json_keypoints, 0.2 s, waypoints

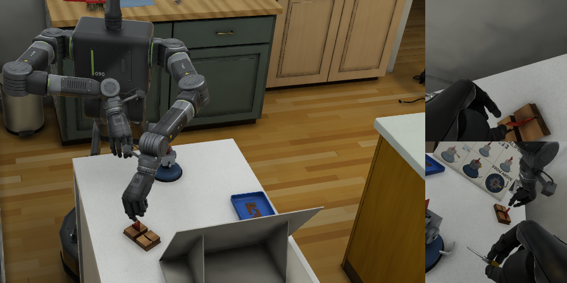R 435 117 105, 13 15 -98, 92 34 18, 7, tips 15 35 125, 21 56 126, 4 57 126, -12 51 122, -28 53 110. L 722 190 85, 14 20 -97, -83 56 -1, 4, tips 15 -33 124, 16 -61 125, 6 -43 74, -10 -40 66, -21 -39 59. Base. Camera 2086 355 1339, -82 2 -57, -3 100 8
{"right": {"points": [418.5, 98.8, 222.2, 422.2, 112.6, 102.3, 446.9, 121.7, 107.1], "thumb": [15.3, 34.9, 124.5], "index": [21.3, 56.1, 125.7], "middle": [4.2, 57.2, 125.5], "ring": [-12.5, 51.1, 121.9], "little": [-27.9, 53.2, 109.6]}, "left": {"points": [704.9, 166.1, 201.6, 711.7, 196.8, 85.2, 731.7, 183.4, 85.3], "thumb": [15.1, -32.9, 123.9], "index": [15.5, -60.8, 125.2], "middle": [6.3, -43.3, 74.4], "ring": [-9.9, -39.8, 66.0], "little": [-20.9, -39.2, 59.4]}, "base": [0.0, 0.0, 0.000]}

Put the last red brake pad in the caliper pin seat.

{"right": {"points": [418.2, 99.1, 222.0, 425.0, 113.9, 102.7, 443.5, 120.7, 106.2], "thumb": [14.8, 42.0, 122.5], "index": [21.1, 53.7, 125.0], "middle": [4.5, 52.6, 123.6], "ring": [-12.5, 51.0, 121.9], "little": [-27.9, 53.1, 109.6]}, "left": {"points": [705.2, 167.0, 202.0, 712.1, 197.5, 85.5, 732.1, 184.2, 85.7], "thumb": [15.3, -32.7, 123.9], "index": [15.4, -61.1, 125.2], "middle": [6.3, -43.3, 73.9], "ring": [-9.9, -39.9, 65.9], "little": [-21.5, -39.4, 59.6]}}
